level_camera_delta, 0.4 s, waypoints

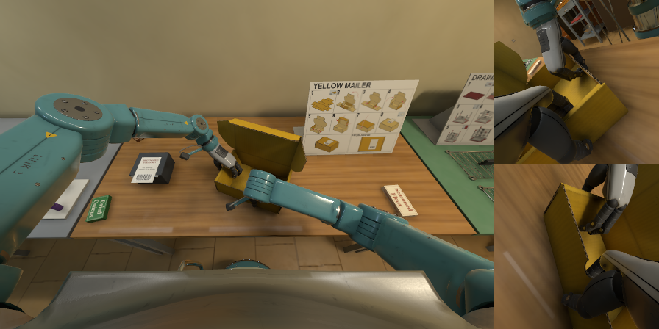R 30 573 236, 15 96 -25, -14 27 95, 0, tips 21 40 123, 17 51 123, 4 45 121. L -79 562 357, 0 100 3, -93 -1 37, 33, tips 16 -28 123, 21 -76 125, 5 -76 125. Base. Head 0 55. Camera 593, 0 82 58, 100 0 0

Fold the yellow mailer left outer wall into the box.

R500507497500500499501t498527486i502485493m500497498 L498501502498500500494t500497500i500505500m500502500 B500500500
